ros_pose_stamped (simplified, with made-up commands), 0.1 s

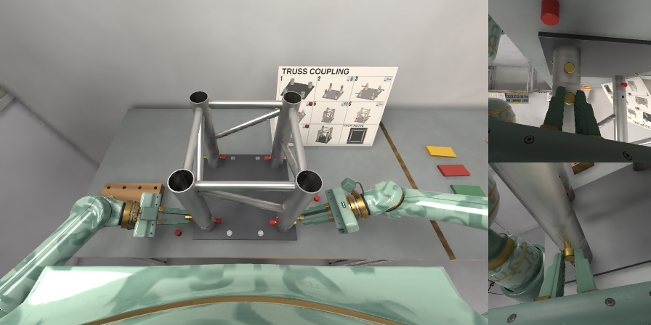R 280 -177 94, -8 87 -48, 98 -1 -17, 15. L 280 173 93, 9 -87 -49, 98 0 18, 14. Base. Head 0 57. Camera 118 0 637, 54 0 -84, 0 -100 0
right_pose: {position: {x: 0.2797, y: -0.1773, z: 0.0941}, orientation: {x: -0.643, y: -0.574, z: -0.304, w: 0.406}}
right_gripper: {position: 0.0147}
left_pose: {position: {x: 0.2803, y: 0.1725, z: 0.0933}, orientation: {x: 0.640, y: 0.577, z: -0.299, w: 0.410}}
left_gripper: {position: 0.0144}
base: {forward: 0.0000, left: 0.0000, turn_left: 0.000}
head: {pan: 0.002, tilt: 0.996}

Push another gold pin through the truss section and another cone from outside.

right_pose: {position: {x: 0.2799, y: -0.1673, z: 0.0948}, orientation: {x: -0.643, y: -0.574, z: -0.305, w: 0.406}}
right_gripper: {position: 0.0000}
left_pose: {position: {x: 0.2805, y: 0.1625, z: 0.0940}, orientation: {x: 0.640, y: 0.577, z: -0.299, w: 0.411}}
left_gripper: {position: 0.0004}
base: {forward: -0.0001, left: -0.0002, turn_left: 0.000}
